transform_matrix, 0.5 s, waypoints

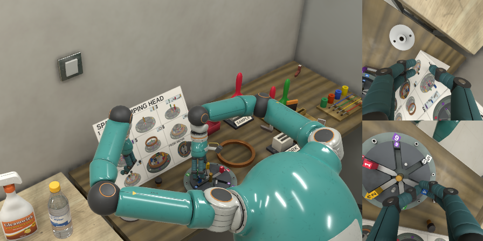R 370 61 870, -28 11 -95, -54 80 25, 0, tips 0 -9 145, 12 1 143, -12 13 147. L 504 319 959, 12 2 -99, 85 51 11, 26, tips 0 22 145, 12 -21 147, -12 -22 146. Base. Camera -616 921 2172, 62 -48 -63, -60 -80 2
right matrix: -0.793 -0.542 -0.277 0.370 -0.587 0.801 0.112 0.061 0.161 0.252 -0.954 0.870; gripper: 0.000; thumb: 0.000 -0.009 0.145; index: 0.012 0.001 0.143; middle: -0.012 0.013 0.147
left matrix: -0.505 0.855 0.119 0.504 0.862 0.506 0.024 0.319 -0.040 0.115 -0.993 0.959; gripper: 0.026; thumb: 0.000 0.022 0.145; index: 0.012 -0.021 0.147; middle: -0.012 -0.022 0.146
base: 0.000 0.000 0.000

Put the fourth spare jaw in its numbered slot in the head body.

right matrix: -0.792 -0.544 -0.277 0.371 -0.590 0.799 0.119 0.060 0.157 0.258 -0.953 0.858; thumb: 0.000 0.001 0.141; index: 0.012 -0.001 0.143; middle: -0.012 -0.001 0.141
left matrix: -0.506 0.854 0.121 0.505 0.862 0.507 0.023 0.319 -0.041 0.116 -0.992 0.959; thumb: 0.000 0.023 0.145
